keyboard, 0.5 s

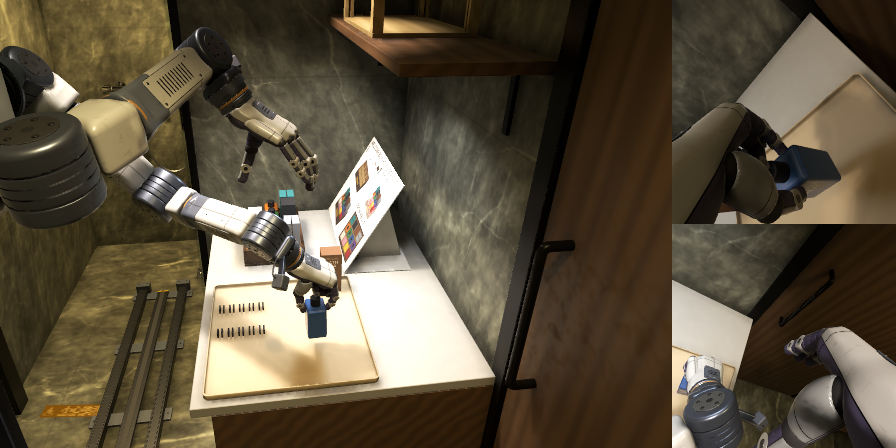R -96 326 786, 0 100 0, 100 0 -7, 96, tips 15 -12 123, 21 106 124, 4 106 125, -13 107 122, -28 104 102. L -32 648 852, -6 98 19, -98 -3 -19, 22, tips 15 -20 124, 14 -71 125, 7 -44 66, -10 -40 59, -21 -40 53. Base. Camera 772, 1 47 88, 100 -1 0

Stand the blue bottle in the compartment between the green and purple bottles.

L> a36 r34 w110 x15 middle 0 -1 -2 ring 0 -1 -1 little 0 -1 -1
